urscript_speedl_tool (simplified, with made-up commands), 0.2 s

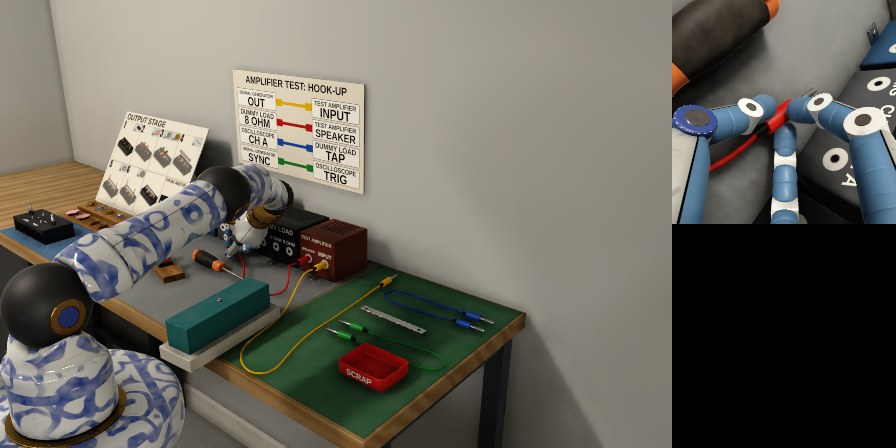R -263 604 1447, -52 69 50, 35 -36 86, 12, tips 0 -15 146, 10 6 144, -13 9 146. Base. Camera 631, 0 35 94, 100 1 0

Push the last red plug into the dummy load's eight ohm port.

speedl(in_tool([0.040, 0.024, -0.044, 0.00, 0.00, 0.00]), a=5)
rq_move(237)
set_thumb([0.000, 0.000, 0.000])
set_index([0.000, 0.000, 0.000])
set_middle([0.000, 0.000, 0.000])
set_base([0.000, 0.000, 0.00])
